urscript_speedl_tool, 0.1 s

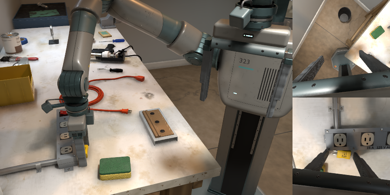R -204 595 644, 0 100 0, -12 0 99, 87. L 195 287 470, 0 100 0, -88 0 47, 128. Camera 1510, 0 51 86, 100 -1 0

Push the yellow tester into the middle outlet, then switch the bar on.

speedl(in_tool([0.000, 0.000, 0.000, 0.00, 0.00, 0.00]), a=5) # right
rq_move(143) # right
speedl(in_tool([0.000, 0.000, 0.000, 0.00, 0.00, 0.00]), a=5) # left
rq_move(0) # left
